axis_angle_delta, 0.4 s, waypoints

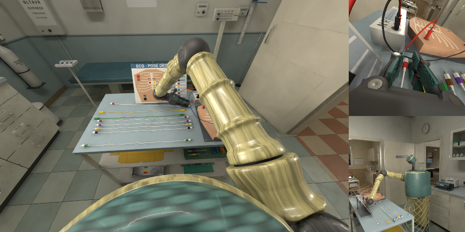R 811 -203 850, -16 -91 -37, -98 17 0, 21. Base. Head -8 47. Camera 129 -11 1456, 68 -9 -73, -14 -99 0

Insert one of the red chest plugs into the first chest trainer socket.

position: 0.0 0.0 -0.2; gripper: 0.0
base: 0.0 0.0 0.0
